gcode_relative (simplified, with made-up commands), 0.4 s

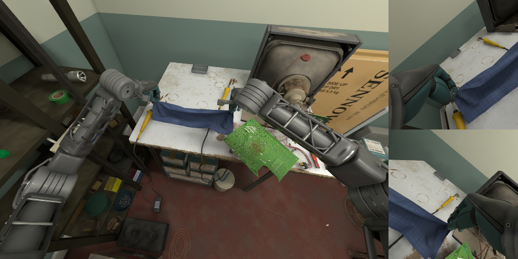R 664 -94 883, 13 -1 -99, 99 0 13, 0, tips 16 41 126, 23 53 126, 4 46 125, -12 47 122. L 675 253 872, 14 -1 -99, -97 19 -14, 0, tips 14 -48 120, 22 -57 125, 4 -57 125, -13 -50 122. Base. Head 8 55. Camera 232 10 1319, 57 8 -82, 14 -99 0

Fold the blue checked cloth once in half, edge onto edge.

T1 G91 G1 X34.6 Y-1.8 Z-33.2 A0.0 B-0.3 C0.0 S0.0
T2 G91 G1 X35.6 Y-1.4 Z-30.3 A0.0 B-0.3 C0.5 S0.0
